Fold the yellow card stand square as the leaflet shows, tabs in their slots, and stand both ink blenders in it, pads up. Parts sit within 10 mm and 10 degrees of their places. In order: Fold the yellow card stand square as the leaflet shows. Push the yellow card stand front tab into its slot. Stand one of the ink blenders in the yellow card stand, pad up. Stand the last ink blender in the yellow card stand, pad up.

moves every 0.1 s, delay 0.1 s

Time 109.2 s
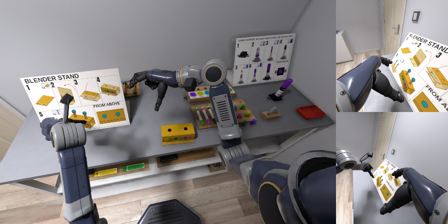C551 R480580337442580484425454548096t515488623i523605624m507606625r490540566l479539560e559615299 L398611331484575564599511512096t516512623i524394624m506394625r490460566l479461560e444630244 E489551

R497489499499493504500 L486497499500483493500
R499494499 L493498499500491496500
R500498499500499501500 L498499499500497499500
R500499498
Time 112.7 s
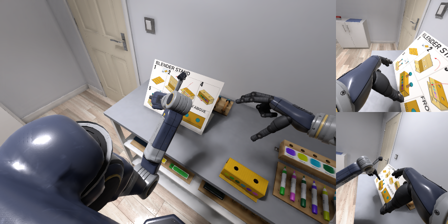C547 R561577319442577528475451583096t515488623i523605624m507606625r490540566l479539560e591613239 L498612378526577559592500460096t516512623i524394624m506394625r490460566l479461560e477628291 E536547

B519445473
B519443472
R497499499 B519444472
B518447474
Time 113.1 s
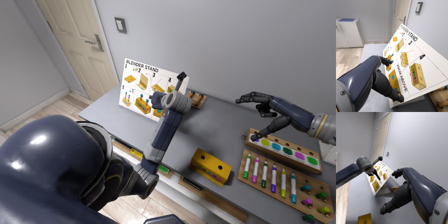C547 R560577319442576528475451583096t515488623i523605624m507606625r490540566l479539560e587613240 L497612378525577559592500460096t516512623i524394624m506394625r490460566l479461560e473628291 E536547

B516454477
B513463481
B509474486
B505486493
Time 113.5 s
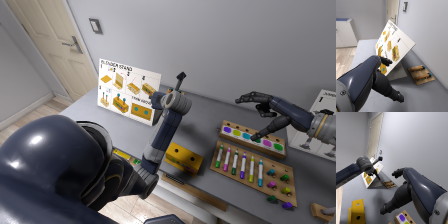C547 R560577319441576528475450583096t515488623i523605624m507606625r490540566l479539560e588613240 L496612378525577559592501460096t516512623i524394624m506394625r490460566l479461560e474628292 E536547

hold
hold
hold
hold
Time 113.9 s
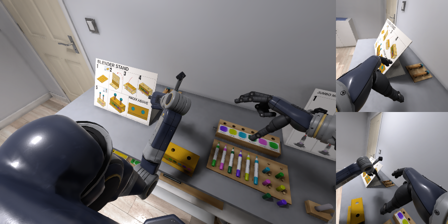C547 R560577319442577528475451583096t515488623i523605624m507606625r490540566l479539560e592613239 L497612378525577559592500460096t516512623i524394624m506394625r490460566l479461560e478628290 E536547

hold
hold
hold
hold
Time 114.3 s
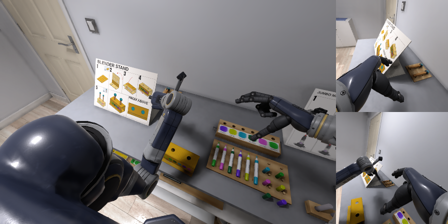C547 R560577319442576528475450583096t515488623i523605624m507606625r490540566l479539560e591613239 L497612379525577559592501460096t516512623i524394624m506394625r490460566l479461560e477628291 E536547

hold
hold
hold
hold
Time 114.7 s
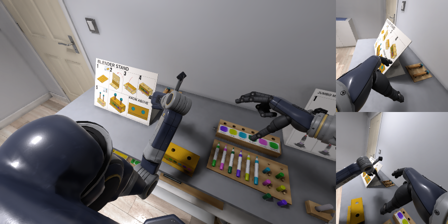C547 R560577319442576528475451583096t515488623i523605624m507606625r490540566l479539560e591613239 L497612378525577559592500460096t516512623i524394624m506394625r490460566l479461560e478628291 E536547

hold
hold
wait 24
Rt500505501i500498501m500498500 L509505511t499496501i500502501m500501500
Rt500514502i500485502m500490500 L520511524t499486501i500510501m500510500
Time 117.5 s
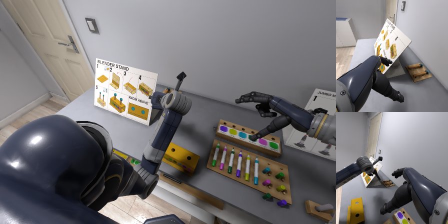C547 R560577319442576528475450583096t515488623i523605624m507606625r490540566l479539560e591613239 L497612379525577559592500460096t516512623i524394624m506394625r490460566l479461560e478628291 E536547

Rt500516501i500483501m500488500 L528515535t500484501i500511501m500512500
Rt500513500m500488500 L531518542t500487500i500512500m500512500
Rt500509500i501490500m500488500 L524520546500501499500t500489500i500511500m500512500
Rt500513500i501487500m500488500 L514521549t500486500i500511500m500512500
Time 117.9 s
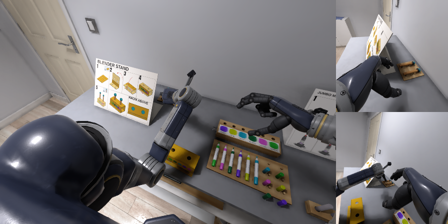C547 R560577319442576528475451583071t515505624i523588625m507593625r490540566l479539560e591613239 L510620396525577558592500460073t515495624i524408625m506407625r490460566l479461560e483624299 E536547

Rt500508500m500488500 L501522552t500485500i500512500m500512500
Ri500495500m500489500 L492523553501501500500t500487500i500511500m501512500
Rt500503500i500498500m500495500 L489524552t500491500i500512500m501512500
Rm500496500 L489526547t500499500i500505500m500507500
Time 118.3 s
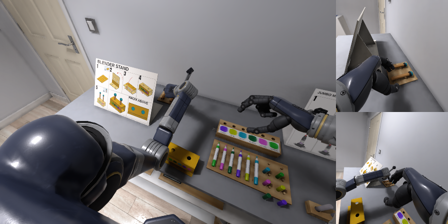C547 R560577319442576528475450583049t515514624i524577625m506579625r490540566l479539560e591613239 L510630419526577558591500459043t515480624i524422626m506422626r490460566l479461560e487617310 E536547

Rt500503500m500498500 L491525531t500498500i500506500m500505500
Ri499498500m500497500 L495522514i500502500
Rt500507499i499495500m500495499r500500498l500500498 L497513504t500494499i499504499m500503499r500500498l500500498
Rt500501500i500499500m500499500r500500501l501500500 Lt500499500i500502500r500501500l501500500
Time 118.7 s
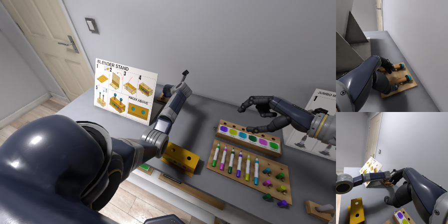C547 R560577319442576528475451583044t515517625i524576625m506576625r490540566l479539560e591613238 L508641431526577558591500459034t515477624i524429626m506428625r490460566l479461560e487611318 E536547

Ri500501500m500501500r500500501 Lt500495499i500504499m500504499r500500499l500500499
Rr500500501l500500501 Lt500502500i501500500m500500501r500500501l500500501
L500499499m500500501
hold
L500498499
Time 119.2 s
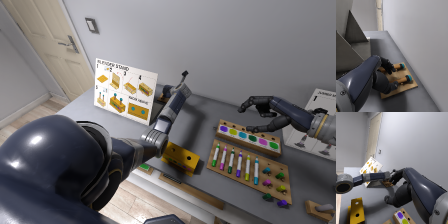C547 R560577319442576528475451583043t515518625i523576625m506576625r490540566l479539560e591613238 L507641432526577558591500459030t515475624i524431625m506430625r490460566l479461559e487611318 E536547

hold
hold
hold
L500509498500500499500
L500519497
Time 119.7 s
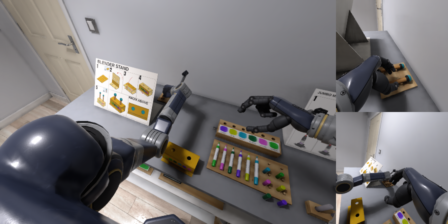C547 R560577319442576528475451583043t515518625i523576625m506576625r490540566l478539560e591613238 L508642432526577559591500459031t515476624i524430625m506430626r490460566l479461560e487611318 E536547

L499520498
L499515499
L500512499
L500510498
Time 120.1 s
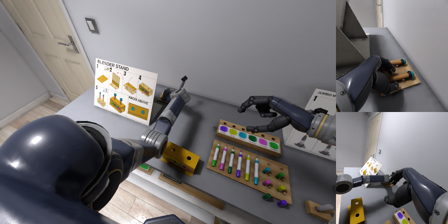C547 R560577319442576528475451583043t515518625i523576625m506576625r490540566l478539560e591613238 L508650431527577558591500459031t515476624i524430625m506430626r490460566l479461560e486611318 E536547

L500505498
hold
hold
Lt500497501i499503501m500505500
Lt500496501i499504501
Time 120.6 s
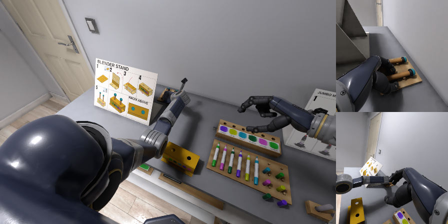C547 R560577319442576528475451583043t515518625i523576625m506576625r490540566l478539560e591613238 L508652431527577558591500459031t515476624i524430625m506430626r490460566l479461560e486611318 E536547

Lt500496500i500505500m500506500
Lt500494500i500507500m500506500
Lt500494500i500507500m500506500
Li500506500m500506500
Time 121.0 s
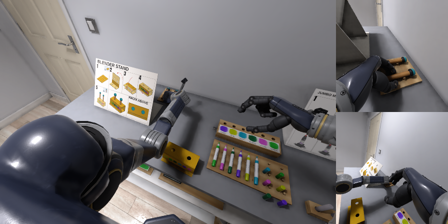C547 R560577319442576528475451583043t515518625i523576625m506576625r490540566l478539560e591613238 L508652431527577558591500459019t515471625i524437626m506438626r490460566l479461560e486611318 E536547

Lt500495500i500507500m500506500
Lt500499499i500507499m500501499
Lt500497499i500502499m500502499
Lt500492498i499503499m500504498r500500499l500500499
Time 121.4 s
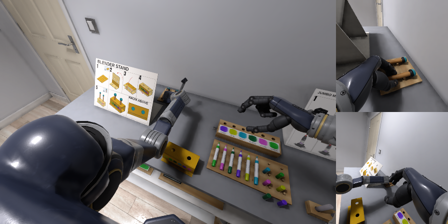C547 R560577319442576528475451583043t515518625i523576625m506576625r490540566l478539560e591613238 L508652431527577558591500459012t515469625i524443626m507441626r490460566l479461560e486611318 E536547

Lt501487497i499503498m500506498r500500497l501500497
Lt501485496i499506498m499507497
Lt501487496r500500497
R499501499 L499494499r500500497l501500498
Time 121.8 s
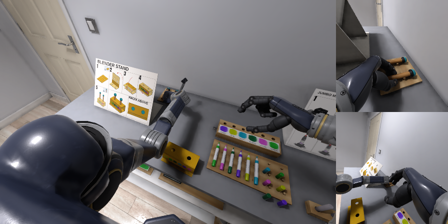C547 R560577319442576528475451583043t515518625i523576625m506576625r490540566l478539560e591613238 L508652431527577558591500459010t515467625i524442626m506442626r490460564l479461557e486611318 E536547

R498502500 L499486499l501500498
R496503500 L500472499r500500497l500500498
R496505500 L500460497i498506498r500500497l500500498
R496505500 L501454491501503498500
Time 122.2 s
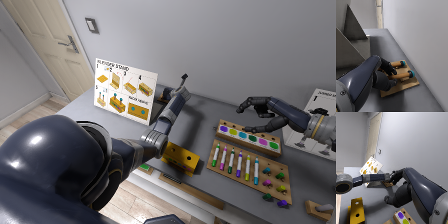C547 R559578320442576528475451583043t515518625i523576625m506576625r490540566l478539560e590614238 L508644431527577559591500459009t515466624i524443626m506442626r490460561l479461555e487611318 E536547

R496504501 L503456482502507495500r500499497l500499498
R496504501 L505468469503513492500
R496505500 L507479458504518489500
R496505500 L509484451505521487500r499499499l500499499
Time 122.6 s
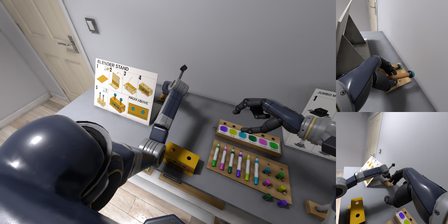C547 R558581321442576528475451583043t515518625i523576625m506576625r490540566l478539560e589615238 L510627421542571556584493446009t515466624i524443626m506442626r490459558l479460552e484617311 E536547

R496504500 L511485447505523486500
R496504501 L511485445505525485500
R496505501 L511484445506525485500r500499499l500499499
R496505501 L512486445506525485500
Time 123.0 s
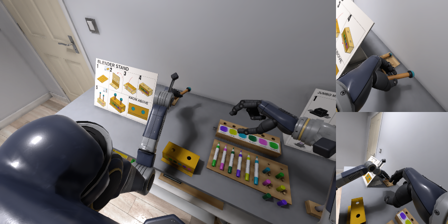C547 R556583322442576528475450583043t515518625i523576625m506576625r490540566l478539560e587616237 L516620397573555540557483419009t515466624i524443626m506442626r490459557l478459552e475628293 E536547

R496505501 L513489445505525484500
R496505501 L514491444505525484500
R496505501 L514494444506526484500
R496504500 L514496444506526484500
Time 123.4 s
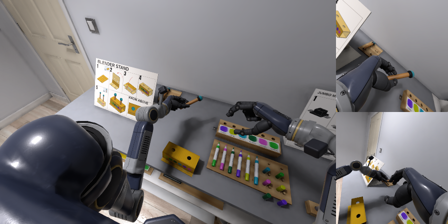C547 R554585323442576528475451583043t515518625i523576625m506576625r490540566l478539560e586617237 L523614372593534512519482403009t515466624i524443626m506442626r490458556l478458551e467632275 E536547

R496504500 L514496445505526484500
R496504501 L515497445505526484500
R497503501 L515497446505525483500
L513498453504522486500
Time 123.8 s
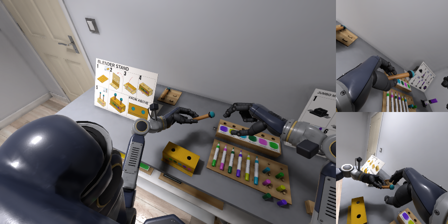C547 R553587323442576528475451583043t515518625i523576625m506576625r490540566l478539560e585618236 L530612346597511476477492403009t515466624i524443626m506442626r490458556l478458551e463631261 E536547

R499500499 L510499464503517490500
L506499479502510493500
L502500492500504497500
hold
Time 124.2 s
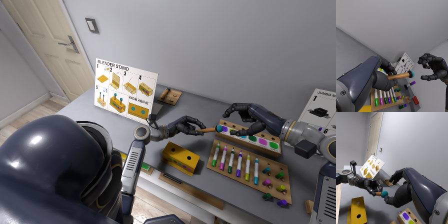C547 R553588323442576528475451583043t515518625i523576625m506576625r490540566l478539560e584618236 L534610333590500457457501410009t515466624i524443626m506442626r490458556l478458551e461630256 E536547

hold
Lt500489497r500499500
hold
L499500499
R500499498
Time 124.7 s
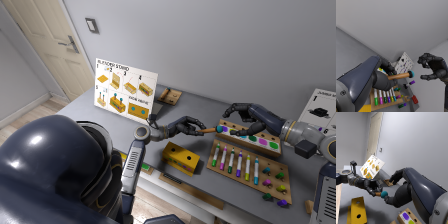C547 R553588323442576528475450583043t515518625i523576625m506576625r490540566l478539560e584619236 L534610332590500457457500410009t515467624i524443626m506442626r490457556l478458551e461630257 E536547

L499500499
hold
hold
R500507499501500505500
R499515499503500510500
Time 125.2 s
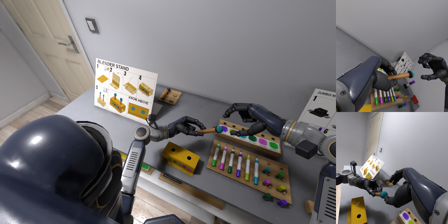C547 R553587323442576528475450583043t515518625i523576625m506576625r490540566l478539560e584619236 L534611332590500457457500410009t515467625i524443626m506442626r490457556l478458551e461630256 E536547

R498519500504500510500
R495518501504500508500
R492514502502500505500
R491510503
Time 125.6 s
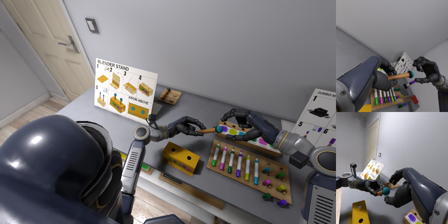C547 R551595324432566531482443580043t515518625i523576625m506576625r490540566l478539560e577624230 L534611332590500457457500410009t515467625i524443626m506442626r490457556l478458551e461630257 E536547

R492507503
R493505502
hold
hold
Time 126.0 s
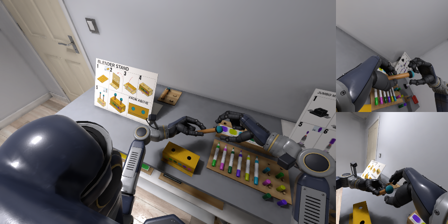C547 R548598325431565532483443580043t515518625i523576625m506576625r490540566l478539560e574626229 L534611332590500457457500410009t515467625i524443626m506442626r490457556l478458551e461630256 E536547

hold
Rt500506500i500495500m500495500
hold
Ri500495500m500495500
Rt500505500i500495500m500495500
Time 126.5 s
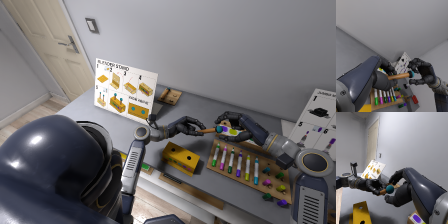C547 R548598325431565532483443580036t515522625i523572625m506572625r490540566l478539560e574626229 L534611332590500457457500410009t515467625i524443626m506442626r490457556l478458551e461630257 E536547

Rt500504500i500495500m500495500
Rt500504500i500495500m500495500
Rt500505500i500495500m500495500
Rt500505500i500495500m500495500
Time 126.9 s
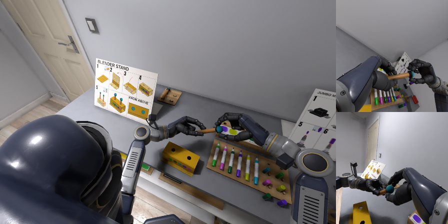C547 R548598325431565532483443580025t515526625i523567625m506567625r490540566l478539560e574626229 L534611332590500457457500410009t515467625i524443626m506442626r490457556l478458551e461630257 E536547

Rt499500500i500495500m500497500 Lt499488496
Rt500504499i500498499
Rt500509497i500498498m500497498r500500498l501500498
Rt501515496i499497499m500496498r500500497
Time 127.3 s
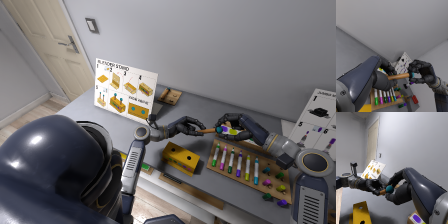C547 R548598325431565532483443580022t515527625i524563626m506564626r490540566l478539560e574626229 L534611332590500457457500410009t514467624i524443625m506442626r490457556l478458551e461630257 E536547

Rt501512497l501500497
Ri499495499r500500497
Rm499494498r500500497l501500497
hold
Rr500500497l500500498
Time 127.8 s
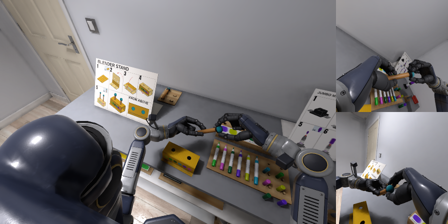C547 R548598325431565532483443580020t515529624i524564625m506565625r490540562l479539556e574626229 L534611332590500457457500410009t514467624i524443626m506442626r490457556l478458551e461630257 E536547

Rl500500498 Lt500494499i499503499m500503499
Lt500501500i500501500m500501500
Rr500501497l500501498 Lt500502500i500498500m500498500
Lt500502500i500497500m500497500
Lt500503500i500496500m500496500
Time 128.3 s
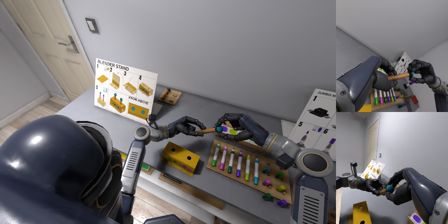C547 R548598325431565532483443580020t515529624i524564625m506564625r490540559l479539553e574626229 L534611332590500457457500410012t514469625i524442626m506441626r490457556l478458551e461630256 E536547

Lt500507500i500491500m500492500r500501502l500501501
Rr499501499l500501499 Lt500507500i500490500m500491500r500502504l501503503
Lr500501503l500501504
Lr500501506l500501503
